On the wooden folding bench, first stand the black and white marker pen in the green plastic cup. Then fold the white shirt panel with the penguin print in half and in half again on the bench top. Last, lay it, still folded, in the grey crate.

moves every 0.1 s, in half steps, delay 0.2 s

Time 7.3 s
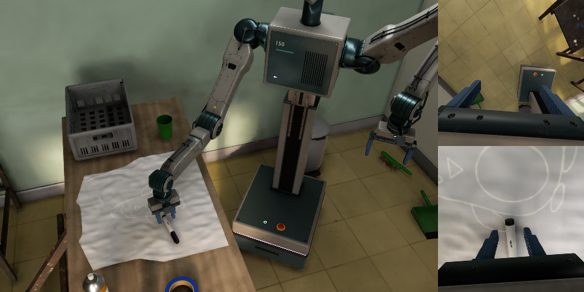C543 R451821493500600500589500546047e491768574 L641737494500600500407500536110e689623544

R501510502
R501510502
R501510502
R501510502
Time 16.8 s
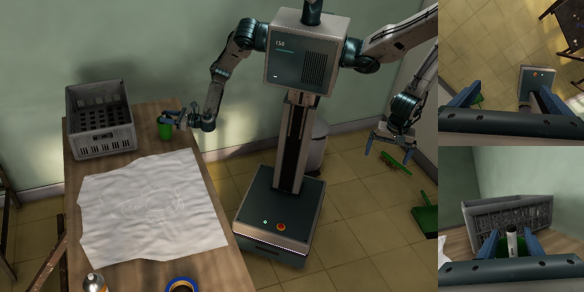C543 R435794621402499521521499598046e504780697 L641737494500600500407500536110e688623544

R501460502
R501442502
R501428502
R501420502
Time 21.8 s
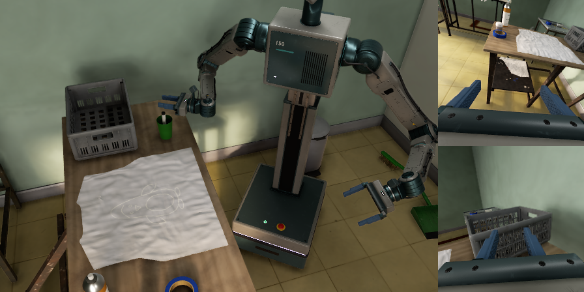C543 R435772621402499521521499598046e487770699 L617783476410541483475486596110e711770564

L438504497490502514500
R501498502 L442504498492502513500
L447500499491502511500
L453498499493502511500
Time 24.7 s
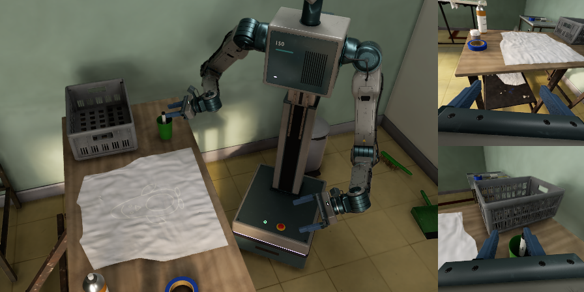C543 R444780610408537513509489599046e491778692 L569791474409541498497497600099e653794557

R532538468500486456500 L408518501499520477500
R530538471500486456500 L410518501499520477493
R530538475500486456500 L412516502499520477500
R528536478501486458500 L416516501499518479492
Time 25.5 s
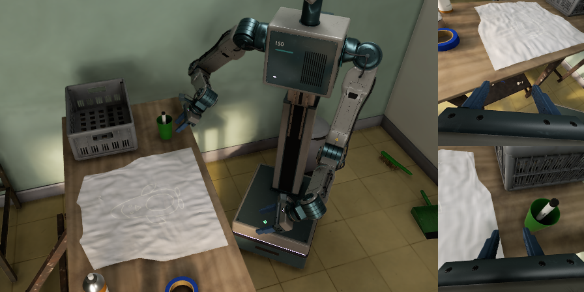C543 R454794600438579501485487598040e477773686 L536798473425564518520496598069e614784545

R530526484502486455500 L424512500496516480500
R530526484503486457497 L424512500493514479489
R532526483504486456500 L425512502491512480500
R532524481504486456500 L425512504489510478490
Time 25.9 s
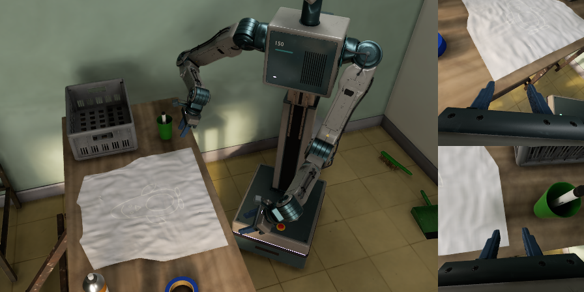C543 R459799597458591498475491596040e464761686 L524801473434572523529495596060e601775540

R532522481504486456500 L429514503487508479500
R530520482504488461500 L433514501485506480496
R525518485502490468500 L448512501486504484500
R520512489501494478497 L466506501490504489500
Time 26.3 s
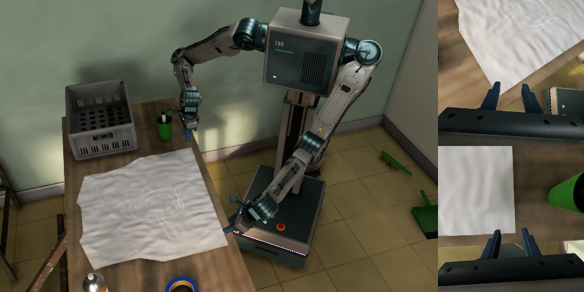C543 R464805593487599499464496593037e458756683 L508804473447582523535497594035e589764537

R511504496501496489497 L486502503
R508498499501498496497 L497498503497500499500
hold
L503496501
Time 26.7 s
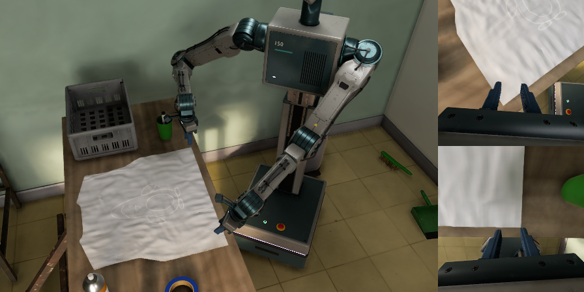C543 R467807591500600500460500592034e458758681 L502806473454587519537499593035e583756535

hold
hold
hold
hold
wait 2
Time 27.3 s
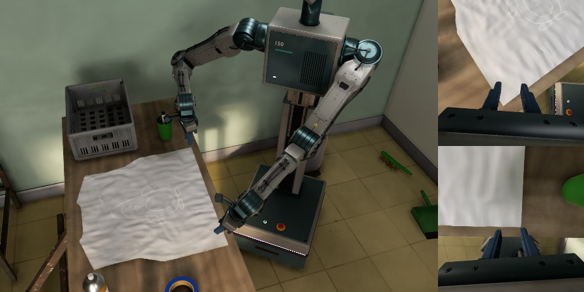C543 R467807591500600500460500592034e458758681 L502806473453587519537500593035e582756535

R503498501 L504496501
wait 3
R503498501 L503498501
R503506501e505516496 L503506501e499504496
R503524501e505532496 L503524501e499520496
R503542501e508550497 L503542501e499536496
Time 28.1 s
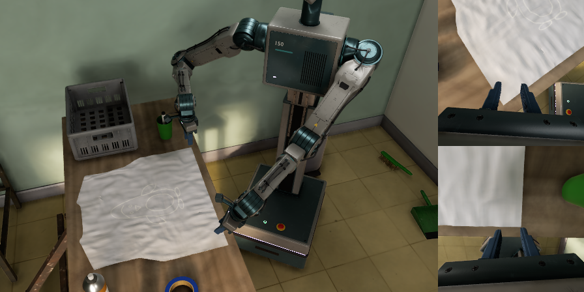C543 R467807591500600500460500592034e458758681 L502806473453587519537500593035e583756535

R502554499e510562499 L503554501e499544496
R502556499e510562499 L503556501e499546496
R503550501e504556499 L503550501e499546496
R503536501e491542499 L503534501e497546499
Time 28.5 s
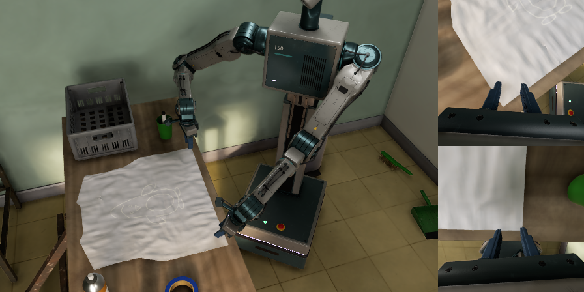C543 R467814591500600500460500592034e460765681 L502813473453587519537500593035e583762535

hold
hold
hold
hold
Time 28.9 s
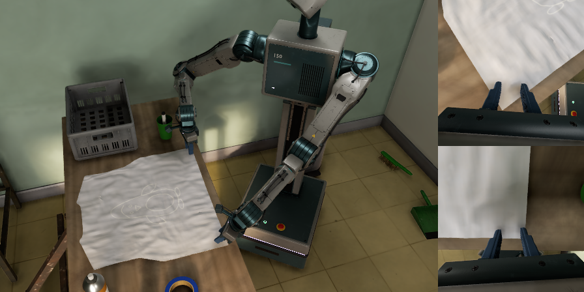C543 R467822591500600500460500592034e459773681 L502820473453587519537500593035e583770535

hold
hold
R502500499 L502502499
R505506496 L501508496
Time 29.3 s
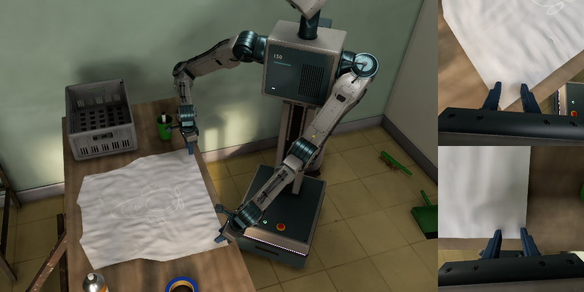C543 R467822591500600500460500592034e459773681 L502820473453587519537500593035e583770535

R508512493 L499516492
R506516494 L499518492
R505516496 L501518496
R503512501 L503514501
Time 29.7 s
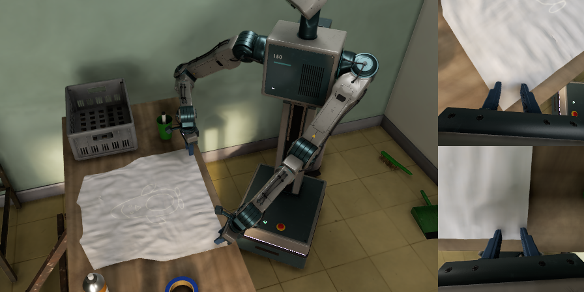C543 R468823590500600500460500592034e461776680 L502822472454587519537500593035e583769534

R503510501
R500508500 L503510501
R500506500502502499497 L503510501501500497497
R500504500 L503508503
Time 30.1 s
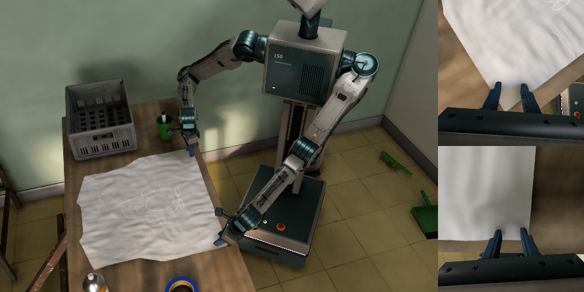C543 R468824590500600500460500592034e464779679 L501823472453586518537501593035e583767532

R501504497
R501504497500500500496 L502508506502500499509
R503504495500500500509 L502508506502500499497
R503504495500500500497 L503508508
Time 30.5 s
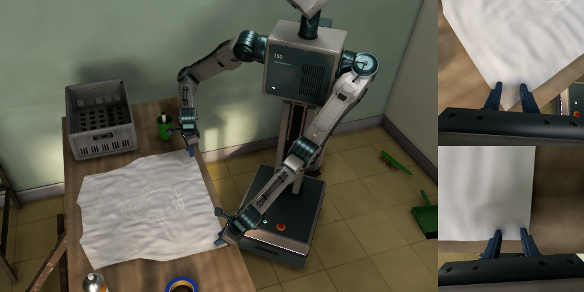C543 R468824590500600500460500592034e464780679 L501823471453586518537500593032e583767532

L501506508
R501504496 L501506508
R503504495500500500496 L501506508501500497497
L501508508
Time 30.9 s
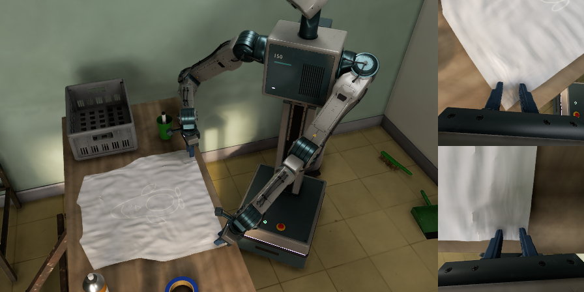C543 R468824589500600500460500592030e465781678 L501823472453586518537500593029e583768533

R503502497500500500497 L501508508500500500497
R503504497
R503504495500500500497 L501508508502500499497
L501506508
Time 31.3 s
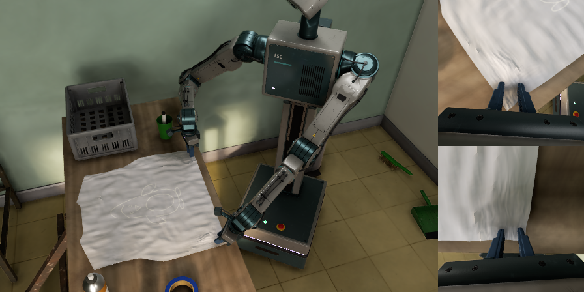C543 R469824588500600500460500592023e466782678 L501823472453587518537500593024e582768534

R501504496500500500497 L501508508502500499497
R501506496 L501508508
R501506496500500500497 L501508508500500500497
R503504495
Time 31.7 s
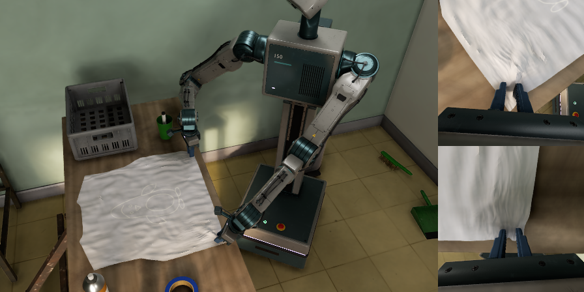C543 R469824588500600500460500592018e467784677 L501823473453586518536500593018e582769534

R503504495500500500497 L500508506501500497497
R503504495 L498508507
R503504495499500498497 L499508509502502499497
R503504495
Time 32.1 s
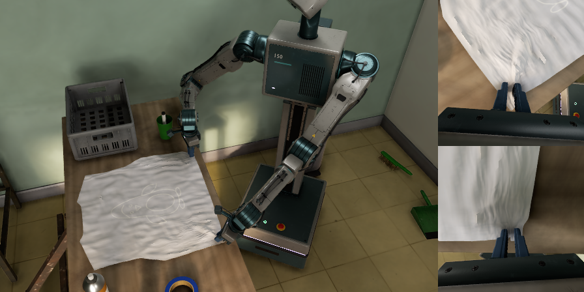C543 R469824587500600500460500592012e468785676 L501823474453586518536501593012e582770535

R501504496500502500497 L501506508502500499497
hold
hold
hold
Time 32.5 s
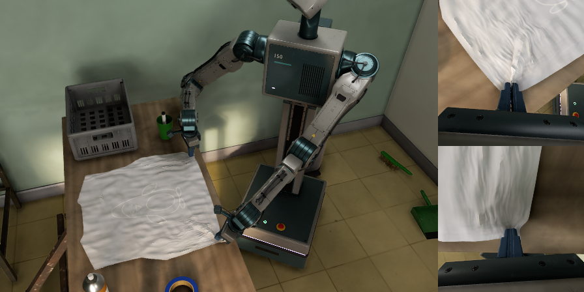C543 R469824586500600500460500592000e468786675 L501823474453586518537500593002e582770535

R500504506500500500521
R497504511500500500535 L501506504500500500496
R496504518
R494504521
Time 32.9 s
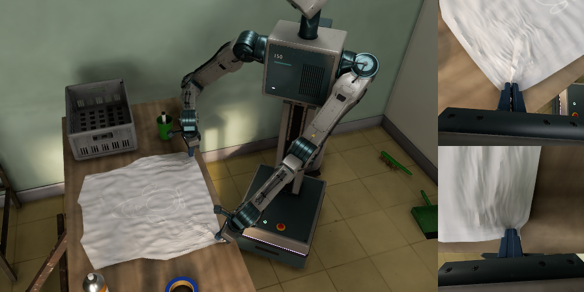C543 R469824586500600500460500592000e468786675 L501823474453586518536500593002e582770535

R494504519 L501506504502500499509
R496504514
hold
R499502504
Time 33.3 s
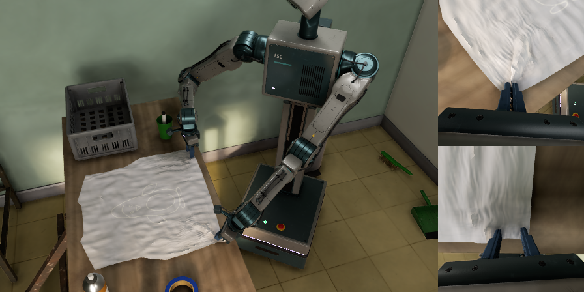C543 R468824589500600500460500592035e465781678 L500823474453586518536500593002e582770536

R499496504
R501488504
R500488500
hold
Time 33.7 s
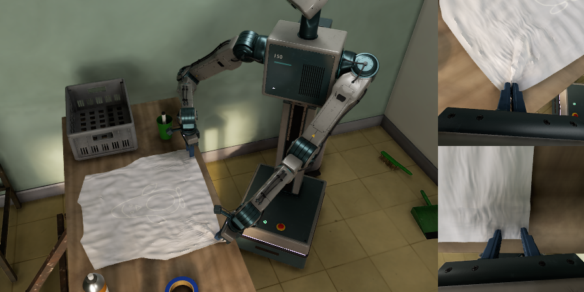C543 R468824590500600500460500592035e463779680 L500823474453586518536500593002e582770535

R501496497
hold
hold
hold
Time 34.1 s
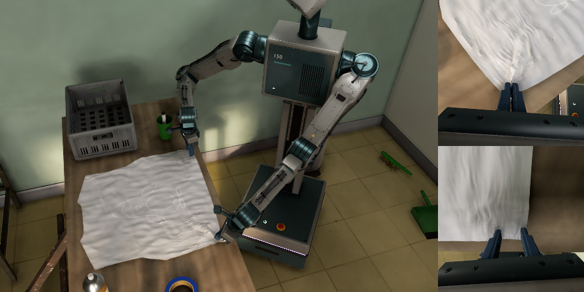C543 R468823590500600500460500592035e462778679 L500823474453586518536500593002e582770535

hold
R501498497
hold
hold
R500498500
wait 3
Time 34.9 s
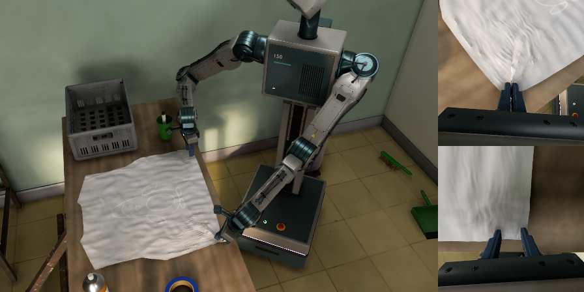C543 R468823590500600500460500592035e463779679 L500823474453586518536500593002e582770535

R506498494500498500513
R510496486
hold
R506496494
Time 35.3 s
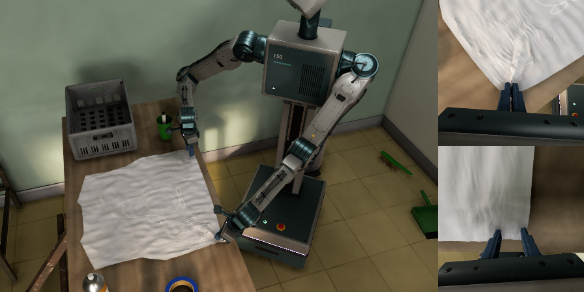C543 R468823589500600500460500592035e463779679 L500823474453586518536500593002e582770535

hold
hold
hold
hold
hold
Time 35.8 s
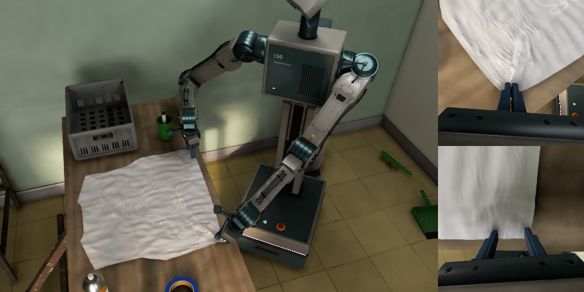C543 R469823588500600500460500591048e465783677 L500823474453586518536500593002e582770535

R500500500
R500506500
R500510500
R501512502
R501512502
R500510500
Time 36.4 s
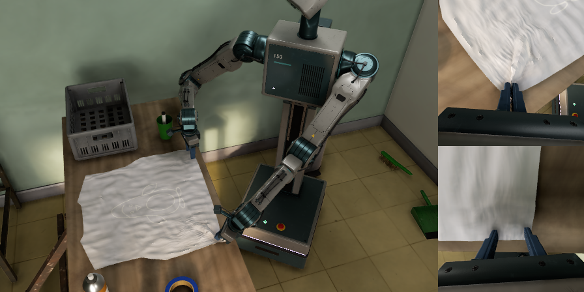C543 R469824588500600500460500591048e466783677 L500823474453586518536500593002e582770535

R500508500
R500506500
R500504500499500498497
R502504499
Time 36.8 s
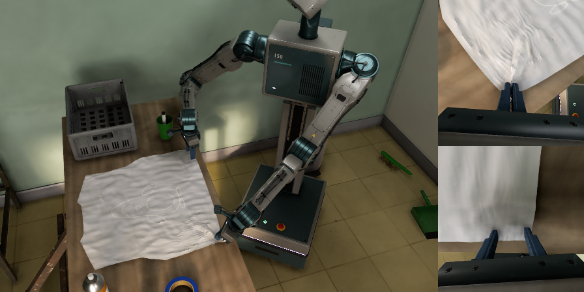C543 R469824588500600500460500591048e466784677 L500823474453586518536500593002e582770535

R501504497
R503504497500500500500
R503504495500500500497
R503504495
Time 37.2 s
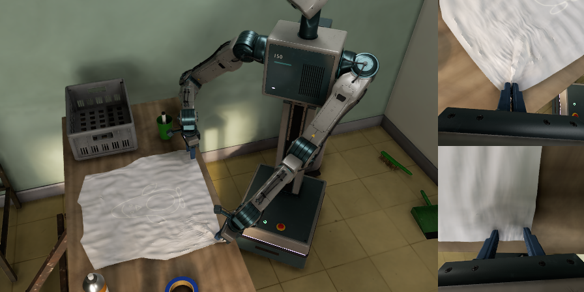C543 R469824588500600500460500591045e466784677 L500823474453586518536500593002e582770535

R503504495500500500497
R503504495
R503504495500500500497
R503506495
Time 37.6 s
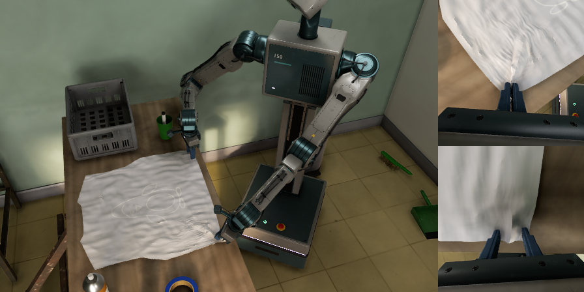C543 R469824587500600500459500591040e467785676 L500823474453586518536500593002e582770535

R501506496500500500497
R501504496
R501504496500500500497
R503504495
